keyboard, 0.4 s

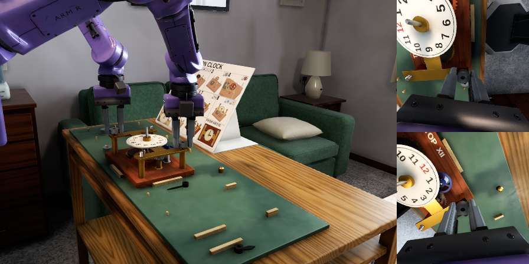R -32 283 817, 0 100 0, 98 0 21, 25. L -233 281 914, 1 100 0, -95 1 -30, 27. Base. Camera 1179, 1 30 95, 100 -3 0

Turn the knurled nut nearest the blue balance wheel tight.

R> x25 L> x27
